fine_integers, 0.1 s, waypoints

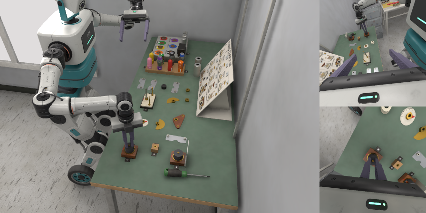R 428 -489 66, 0 0 -100, 93 37 0, 16. L 373 62 305, -1 -81 -59, -99 9 -11, 128. Base. Camera 631 -1267 1014, -6 74 -67, 100 9 1
42803,-48874,6632,-17629,-25996,25,1564,37279,6168,30490,15393,-17918,9031,12800,0,0,0

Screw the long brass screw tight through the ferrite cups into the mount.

42795,-48902,6646,-7050,-30618,17,1564,37280,6059,30502,15390,-17919,9032,12800,8,15,1
